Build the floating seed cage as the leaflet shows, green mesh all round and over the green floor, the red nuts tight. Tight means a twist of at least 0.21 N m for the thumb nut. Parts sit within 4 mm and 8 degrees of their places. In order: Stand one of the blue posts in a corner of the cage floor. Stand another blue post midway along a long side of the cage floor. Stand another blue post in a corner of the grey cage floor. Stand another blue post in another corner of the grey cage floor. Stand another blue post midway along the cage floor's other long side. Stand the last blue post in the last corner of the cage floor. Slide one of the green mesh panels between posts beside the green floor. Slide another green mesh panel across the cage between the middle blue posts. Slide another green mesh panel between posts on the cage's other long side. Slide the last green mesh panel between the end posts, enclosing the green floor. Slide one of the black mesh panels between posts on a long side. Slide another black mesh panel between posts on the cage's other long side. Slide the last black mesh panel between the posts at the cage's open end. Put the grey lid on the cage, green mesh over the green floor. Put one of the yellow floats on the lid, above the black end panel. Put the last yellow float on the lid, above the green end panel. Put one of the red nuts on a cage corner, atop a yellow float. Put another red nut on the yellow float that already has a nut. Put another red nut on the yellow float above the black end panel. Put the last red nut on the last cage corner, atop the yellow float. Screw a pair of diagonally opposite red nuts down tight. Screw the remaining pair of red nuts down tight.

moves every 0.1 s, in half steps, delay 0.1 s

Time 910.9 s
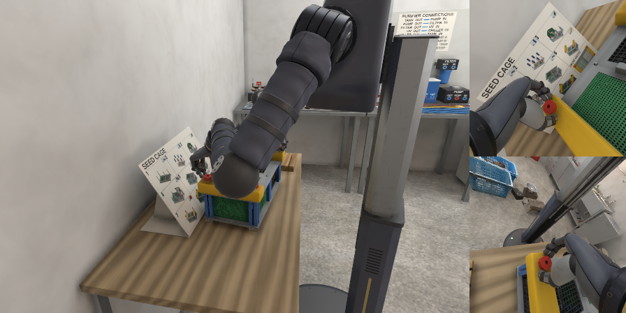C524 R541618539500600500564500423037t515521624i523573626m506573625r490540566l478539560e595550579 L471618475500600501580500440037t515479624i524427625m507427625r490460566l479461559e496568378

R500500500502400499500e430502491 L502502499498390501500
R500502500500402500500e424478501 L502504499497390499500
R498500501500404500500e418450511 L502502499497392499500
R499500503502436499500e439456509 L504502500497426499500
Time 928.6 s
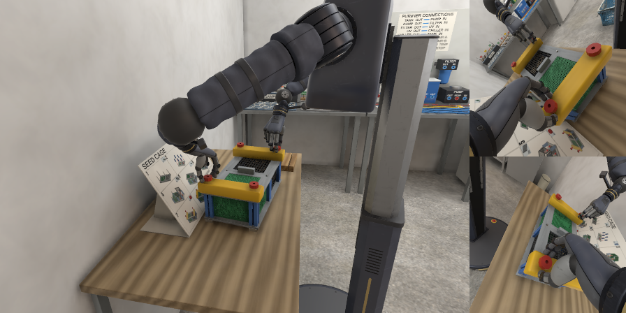C524 R541619539500600500456500410036t515521624i524573625m506573625r490540566l479539559e610528587 L471619475499600500436499423038t515480624i524427625m507427625r490460566l478461559e471542388

R497498499500418500500 L499500498500426500500
R500500500500418500500 L503500501502426499500e531524459
R500500500500420500500 L504500503502426499500e554558461
R500500500502414499500 L502500499500420500500e572582469
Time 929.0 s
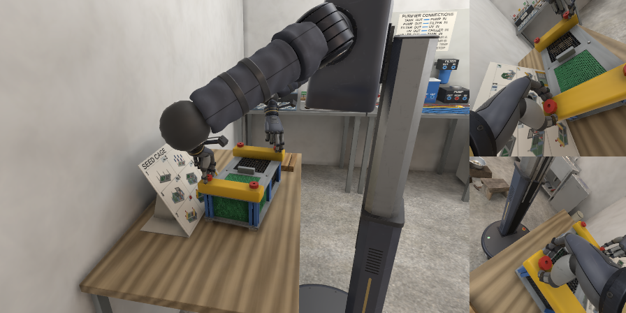C524 R540618539500600500515500401036t515521624i524573625m506573625r490540566l479539560e598533587 L471618475500600500485500401038t515480624i524427625m507427625r490460566l478461559e475543378

R502500499502408499500 L499500498500414500500e575584484
R500500500502402499500 L496500497500406500500
R500500500502396499500e419508483 L496500500498400501500
R500502500500392500500e417496482 L498502501498398501500
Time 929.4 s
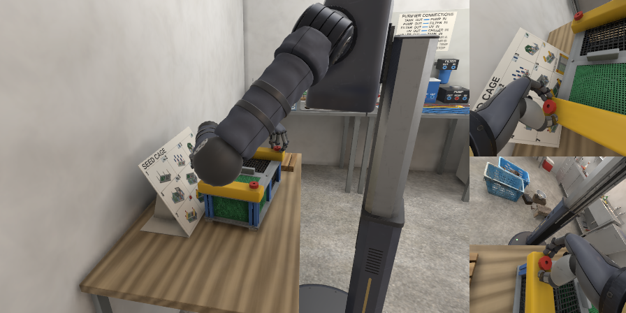C524 R541618539500600500575500434036t515521624i524573625m506573625r490540566l479539560e582537585 L471618475500600500547500412038t515480624i524427625m507427625r490460566l478461559e490560374

R500502500500392500500 L500502500498398501500
R501500502502392499500 L499502498498398501500
R500500500502392499500e446494483 L501502497498398501500
R499500498500392500500e444482484 L502502499498398501500
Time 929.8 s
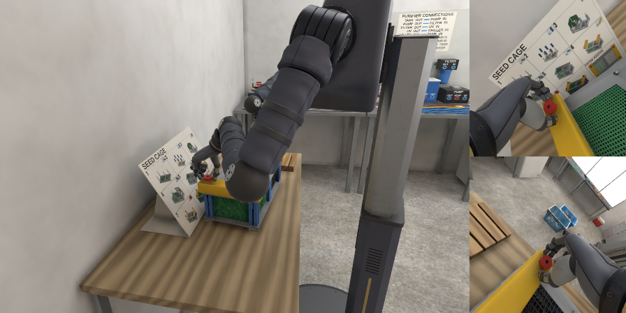C524 R541619539500600500600500510036t515521624i524573625m506573625r490540566l479539560e567537581 L470618475500600501595500468038t515480624i524427625m507427625r490460566l478461559e504576386

R500500500500394500500e443468487 L503502501497400499500
R500500500500418500500 L503502501496422497500
R500500500500462500500 L503502501497462499500
L503500501497490499500
